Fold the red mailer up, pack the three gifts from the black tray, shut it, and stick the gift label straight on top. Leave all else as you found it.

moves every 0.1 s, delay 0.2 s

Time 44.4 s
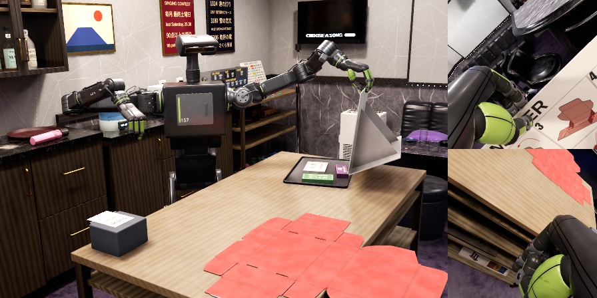C515 R409601689500600500578500437000t521544581i517548625m506543574r490540566l477539560e330577743 L629563705529595485421532552000t515456623i521441625m504444625r487445621l473445610e586553796

hold
L501509503
L500518505
L500523505500499500500
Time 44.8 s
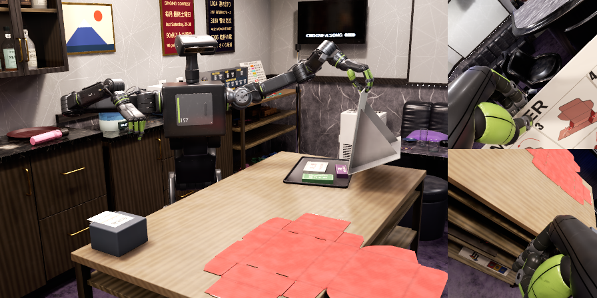C515 R409601689500600500578500437000t521544581i517548625m506543574r490540566l477539560e330577743 L629564704529595485421532552000t515456623i521441625m504444625r487445621l473445610e586553796

L500522505
L500519502
L501514500
L509508497501500501500
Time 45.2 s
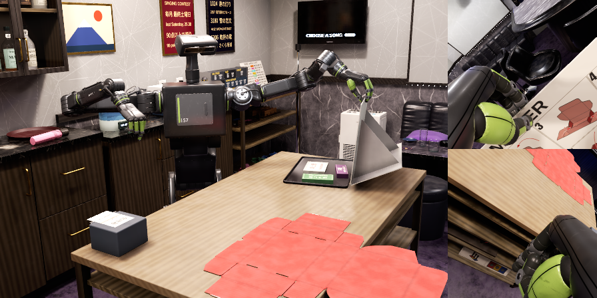C515 R409601689500600500578500437000t521544581i517548625m506543574r490540566l477539560e330577743 L630574706529595485420532551000t515456623i521441625m504444625r487445621l473445610e589563798

L517504495501500503500
L522504494501500503500e504507484
L523504494501500503500r501502499
L523504494501500503500
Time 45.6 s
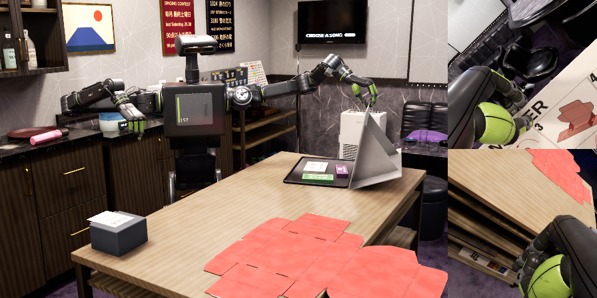C515 R409601689500600500578500437000t521544581i517548625m506543574r490540566l477539560e330577743 L635578705526596486419530551000t515455623i521440625m504444625r487445621l473445610e590566795

L522504494501500502500
L518503494501499502500
L515503495
L513503495500500501500
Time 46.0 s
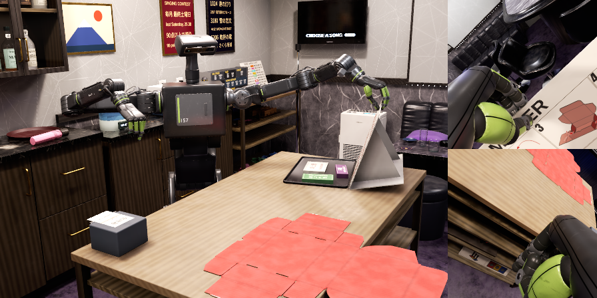C515 R409601689500600500578500437000t521544581i517548625m506543574r490540566l477539560e330577743 L645580701522597488418524552000t515455623i521440625m504444625r488444621l473445610e589561790

L513503496500500501500
L513503496500500501500
L513504496500500501500
L513504496500500501500t499488495i500511496
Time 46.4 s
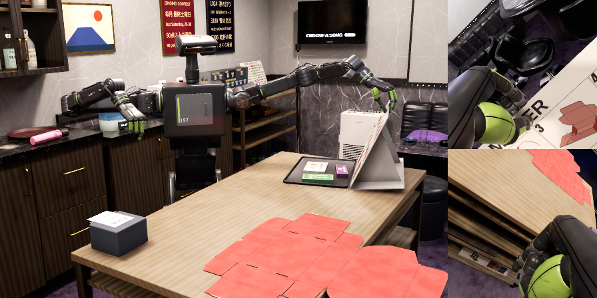C515 R409601689500600500578500437000t521544581i517548625m506543574r490540566l477539560e330577743 L651583699518598490417521552000t515455623i521439625m504444625r488444621l473445610e588556784

L513503496
L513503496500500500500
L512503496500500500500
L507502498500500500500
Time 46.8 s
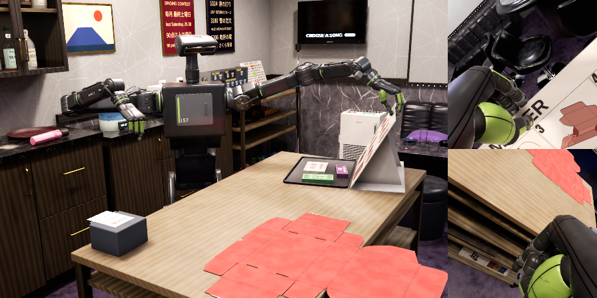C515 R409601689500600500578500437000t521544581i517548625m506543574r490540566l477539560e330577743 L657585697515598491417518552000t516456623i522439625m504443625r488443621l473445610e587554778

hold
L501500500
hold
hold
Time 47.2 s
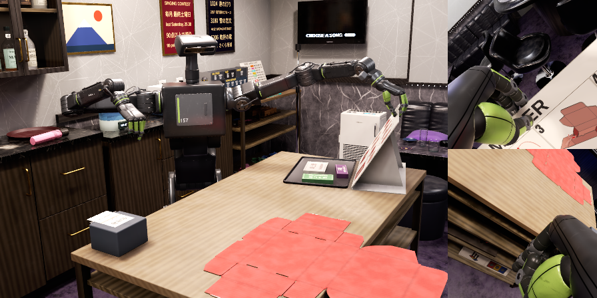C515 R409601689500600500578500437000t521544581i517548625m506543574r490540566l477539560e330577743 L659586696514599491416516552000t516456623i522439625m504443626r488443621l473445610e586553772

Lt499491496i499509497m500506497r500503499
Lt500497499i500503499m500502499r500501500
Lt500501500i500499500m500499500r500499500l500499500
Lt500503500i500497500m500497500r500497500l500496500
Lt500505500i500495500m500495500r500496500l500494500
Lt499517501i500489500m500490500r500490500l500487500
Lt499519501i500491500
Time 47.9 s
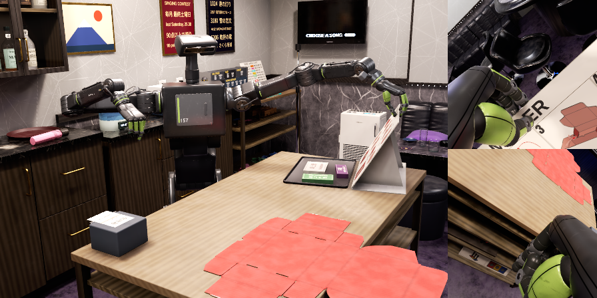C515 R409601689500600500578500437000t521544581i517548625m506543574r490540566l477539560e330577743 L660586695514599491417517552003t516457623i522437626m504442626r488442621l473444610e586553772

Li499498500m500495500r500494500
Lt500505500i499504500l500497500
L498498501t500499500
L498497501t500504500i500496500m500493499r500493500l500492500
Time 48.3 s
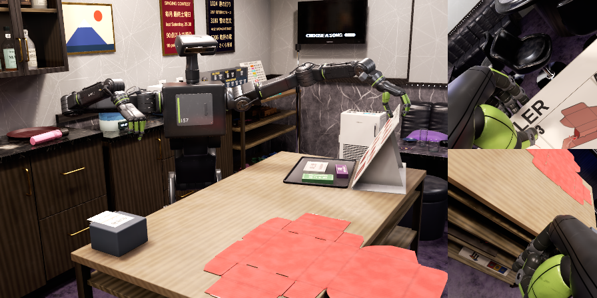C515 R409601689500600500578500437000t521544581i517548625m506543574r490540566l477539560e330577743 L660587695515599491417517552030t515475624i522428625m504432626r488432622l473431610e586554772

L499491501t500508501i500491500m500490500r500490500l500490500
L499484500t500508500m500491500
L498479500t500505500
L498478501
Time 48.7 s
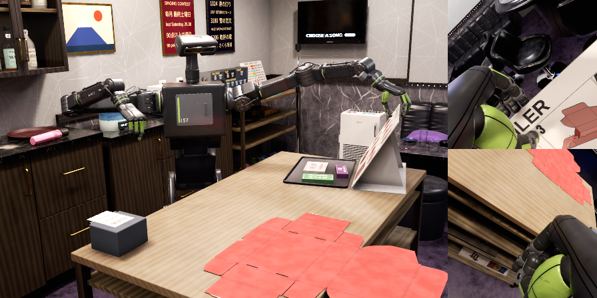C515 R409601689500600500578500437000t521544581i517548625m506543574r490540566l477539560e330577743 L660585696515598491417517552036t515479624i521427626m504427625r488427622l472424610e586553772

L499479501
L499482501
L499488501
L499495501
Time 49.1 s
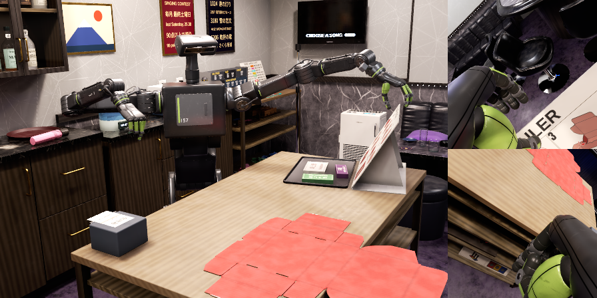C515 R409601689500600500578500437000t521544581i517548625m506543574r490540566l477539560e330577743 L660577696515598491417517552046t515483624i521423626m504423626r488422622l472421610e584550769

hold
hold
R498500492500502499500 L488499501500502500500t500505500i500495500m500495500r500495500l500494500
R496502483499504499500 L476500501499504500500t500517500i500483500m500483500r500483500l500484497
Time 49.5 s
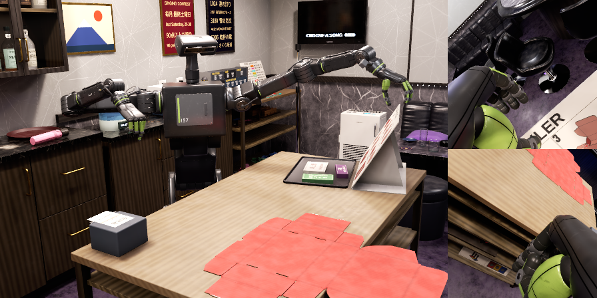C515 R409601689500600500578500437000t521544581i517548625m506543574r490540566l477539560e330577743 L660574696515598491417517552046t515483624i521423626m504423626r488422622l472421610e583549768

R495503474499505498500 L463501501499506500500t501525500i500476500m500476501r500473501l500477493
R495503467498506497500 L454502501499508500500t501522499i500480499m500477499r500477500
R494504461498508497500 L448502501499509500500t500514498m500486499l500490495
R494504458498509497500 L445503501499509501500i500495499r500496499
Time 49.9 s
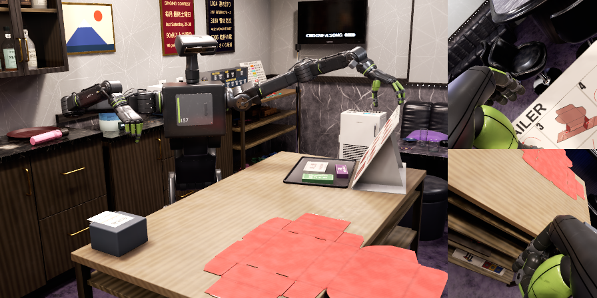C515 R407602680503600499574498433000t521544581i517548625m506543574r490540566l477539560e331577740 L648575696514598489421518558086t515503625i521402626m504403627r487401623l472401605e585550779

R494504457498509497500 L445503500500509501500
R494505456497509498500 L446503501500509501500
R494505456497509498500e510500484 L446504502500509501500
R494504457497509497500 L445504501500510501500
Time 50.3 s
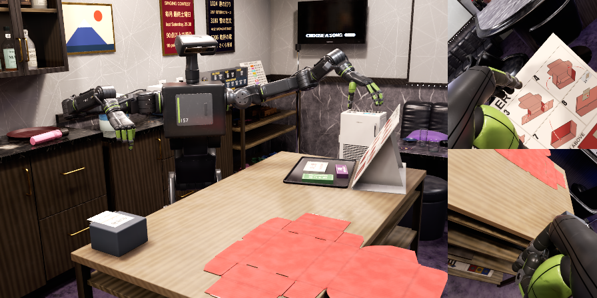C515 R404604661507600496564493424000t521544581i517548625m506543574r490540566l477539560e334579733 L625576697513598485429520568096t515512623i521395624m504394625r487393622l473397603e589561791

R494503457497509497500 L445504501500510501500
R495504457497509497500 L445504503500509501500e501532486
R495505457497509497500 L446503503500509501500e500517493
R494504457498510497500 L446503503500509501500e501502500
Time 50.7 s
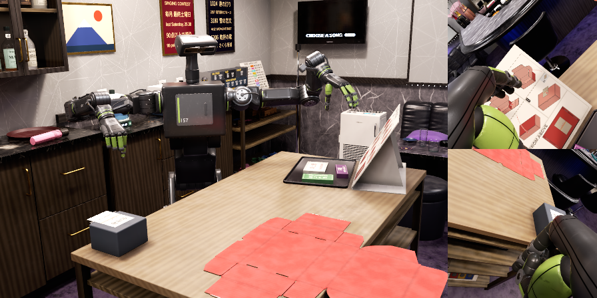C515 R401606642510599492553488416000t521544581i517548625m506543574r490540566l477539560e340580726 L601578698511598482439521577096t515512623i521394624m504394625r487393622l473397603e591578789

R494503457497510497500 L446503503499509501500e500490504
R494503458497509497500 L446503503499510501500e499476511
R495503461497508497500 L448502502500509501500e497462516
R496502464497508498500 L452502502500508501500e495457516
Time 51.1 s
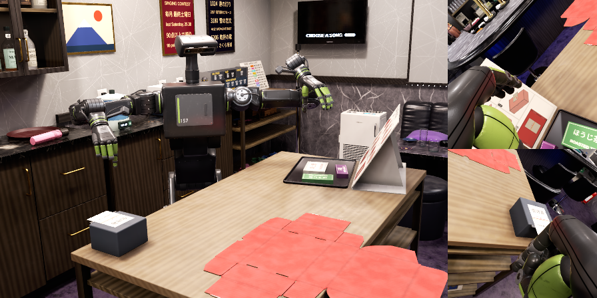C515 R399609622513598488540484410000t521544581i517548625m506543574r490540566l477539560e348581717 L578580700508597479450523584096t515512623i521394624m504394625r487393622l473397603e591581787

R496502471498506499500 L460502501500507501500e494464509
R497501479498504499500 L471501501499505501500e495476505
R499499489498503499500 L484501501500503501500
hold
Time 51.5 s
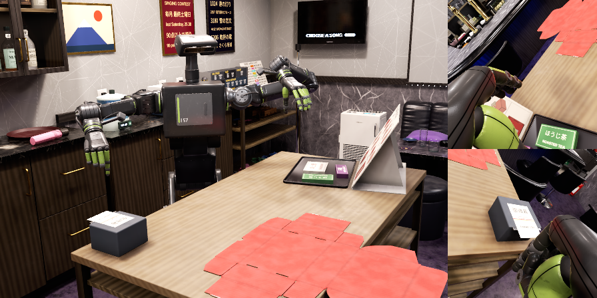C515 R396611608514598484531481407000t521544581i517548625m506543574r490540566l477539560e357581709 L559581701506597478459523589096t515512623i521394624m504394625r487393622l473397603e590565793

hold
hold
hold
hold
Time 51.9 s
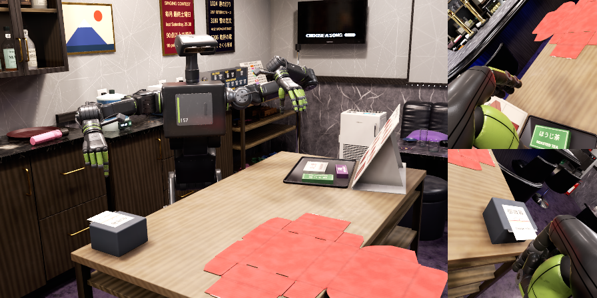C515 R396611606514597483529479407000t521544581i517548625m506543574r490540566l477539560e359581707 L556582702505597478461522589096t515512623i521394624m504394625r487393622l473397603e589561794

hold
L501499501
hold
hold
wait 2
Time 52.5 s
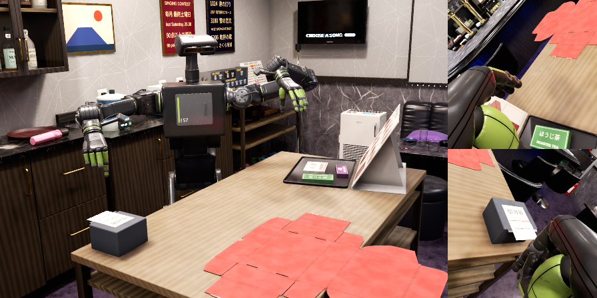C515 R396611606514597483529479407000t521544581i517548625m506543574r490540566l477539560e359581707 L557582701505597478461522589096t515512623i521394624m504394625r487393622l473397603e589562794

B501499501
B503494506
L499498501 B506487512
B509480519
B512474525
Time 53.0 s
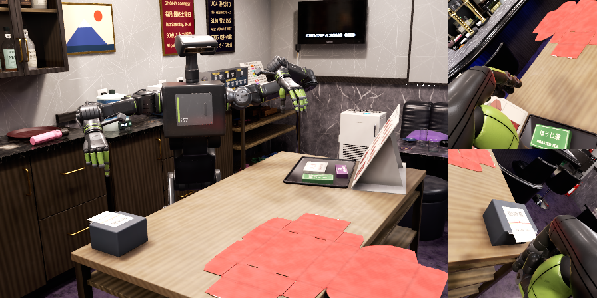C515 R398610604514597483530479407000t521544581i517548625m506543574r490540566l477539560e359581706 L557582702505597478460522589096t515512623i521394624m504394625r487393622l473397603e588562794

B516468531
B519463537
B522458542
R500499500 B524453547
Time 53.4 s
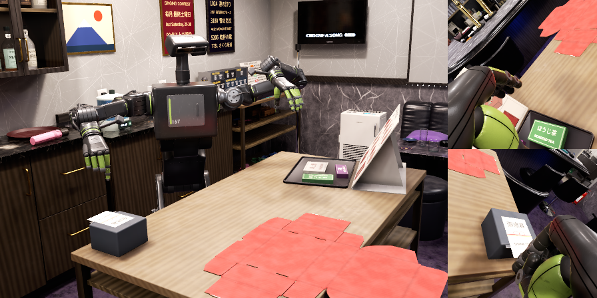C515 R401610593516597484537479410000t521544581i517548625m506543574r490540566l477539560e355581693 L552581703507597478453522585096t515512623i521394624m504394625r487393622l473397603e577561797

B526449551
B528446554
B530443557
B532440560
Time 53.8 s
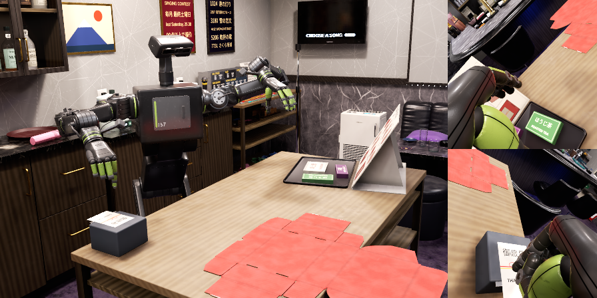C515 R411610573518597487550479416000t521544581i517548625m506543574r490540566l477539560e351581666 L544581705510597480441522577096t515512623i521394624m504394625r487393622l473397603e556562801

B533439561
B534437563
B534437563
B534437563
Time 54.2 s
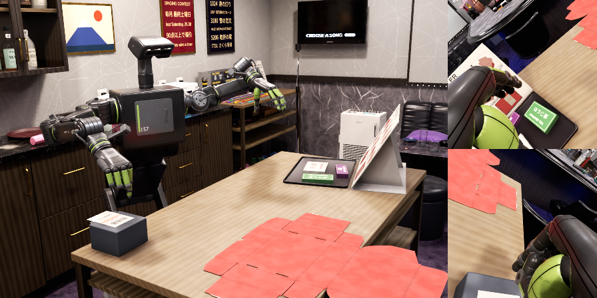C515 R427610551520597490565479427000t521544581i517548625m506543574r490540566l477539560e351581632 L534581704514597482427522565096t515512623i521394624m504394625r487393622l473397603e529562802

B533439562
L500500501 B531440560
B530442557
B529445555
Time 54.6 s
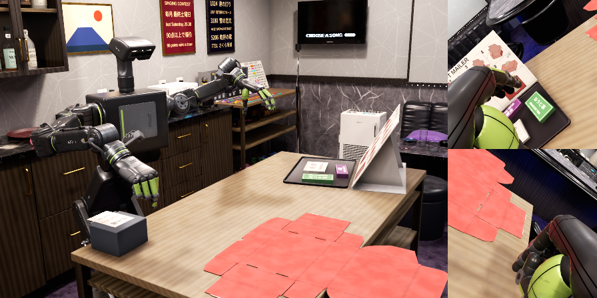C515 R448611531522597494578479440000t521544581i517548625m506543574r490540566l477539560e358581596 L523581702517597485416522550096t515512623i521394624m504394625r487393622l473397603e500562797

B527449552
B524453547
B522458542
B519463537
